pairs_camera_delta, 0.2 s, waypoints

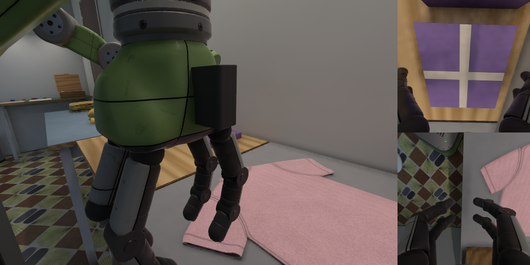R -16 86 166, 4 96 29, 74 -22 63, 36, tips 18 -26 146, 18 26 147, -18 26 146, -18 -26 146. L 42 -15 761, 3 96 28, 78 -20 59, 126, tips 18 102 127, 18 -101 129, -18 -103 129, -18 101 129. Base. Camera 241, -4 -96 -28

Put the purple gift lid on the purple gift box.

R: position x=-1 y=+0 z=+0 grip=-1 thumb thumb_x=+0 thumb_y=+0 thumb_z=+0 index index_x=+0 index_y=+0 index_z=+0 middle middle_x=+0 middle_y=+0 middle_z=+0 ring ring_x=+0 ring_y=+0 ring_z=+0 | L: position x=+0 y=+0 z=+0 rotation rx=+0.0 ry=+0.1 rz=-0.2 thumb thumb_x=+0 thumb_y=+0 thumb_z=+0 index index_x=+0 index_y=+0 index_z=+0 ring ring_x=+0 ring_y=+1 ring_z=-1
